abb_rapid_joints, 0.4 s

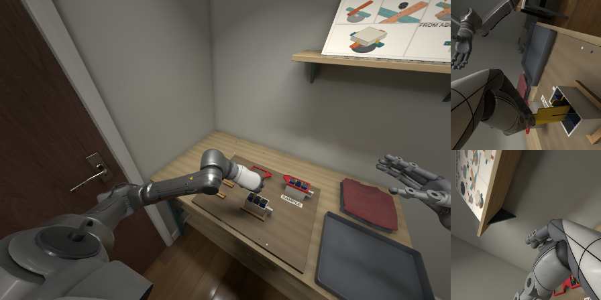R joints 6 34 17 119 -88 49 -121, 528 -239 1200, 19 98 12, 98 -18 -7, 104, tips 9 -10 133, 25 112 135, 7 113 135, -11 113 131. L joints 28 45 -39 133 51 -55 -44, 552 74 970, 63 -20 -75, 21 97 -9, 0, tips 17 -44 135, 18 -58 135, 7 -48 69, -11 -46 61. Torso joints 761. Base. Camera 134 33 1472, 72 31 -62, 39 -92 0
T_ROB_R: MoveAbsJ [6.1,34.0,17.2,118.6,-87.9,48.6,-121.1], vmax, fine, tool0;
T_ROB_R: g_MoveTo 103.7;
T_ROB_R: Set_thumb [8.8,-10.0,133.1];
T_ROB_R: Set_index [24.9,112.3,134.9];
T_ROB_R: Set_middle [6.5,112.7,135.3];
T_ROB_R: Set_ring [-11.4,113.1,131.3];
T_ROB_L: MoveAbsJ [27.6,45.0,-39.4,133.0,51.3,-54.8,-44.5], vmax, fine, tool0;
T_ROB_L: g_MoveTo 0.0;
T_ROB_L: Set_thumb [17.4,-43.6,134.5];
T_ROB_L: Set_index [17.7,-57.7,135.4];
T_ROB_L: Set_middle [7.2,-48.5,68.8];
T_ROB_L: Set_ring [-11.5,-45.8,60.6];
Set_torso [760.5];
Set_base [0.0,0.0,0.0];

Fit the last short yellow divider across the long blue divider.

T_ROB_L: MoveAbsJ [22.7,44.4,-40.2,134.2,44.6,-51.1,-47.6], vmax, fine, tool0;
T_ROB_L: Set_thumb [18.3,-51.2,132.2];
T_ROB_L: Set_index [19.1,-50.0,133.4];
T_ROB_L: Set_middle [7.2,-48.4,68.7];
Set_base [0.1,0.0,0.0];
